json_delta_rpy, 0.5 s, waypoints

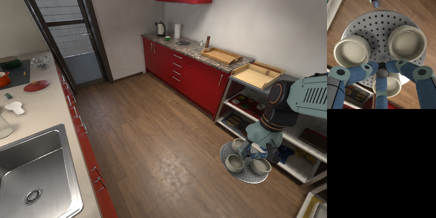R 323 -90 275, -1 0 -100, 70 71 0, 13, tips 0 -14 145, 14 8 146, -12 7 145. Base. Camera 52 212 719, 75 2 -66, 3 -100 0

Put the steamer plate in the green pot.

{"arm": {"position": {"x": 0.7, "y": 0.1, "z": 0.2}, "rotation": {"roll": 0.0, "pitch": 0.1, "yaw": 0.0}, "grip": 0.00, "thumb": {"thumb_x": 2.0, "thumb_y": 20.2, "thumb_z": -12.2}, "index": {"index_x": -25.0, "index_y": -18.9, "index_z": -20.0}, "middle": {"middle_x": 18.1, "middle_y": -10.0, "middle_z": -11.0}}, "base": {"forward": 116.0, "left": 5.1, "turn_left": 9.7}}
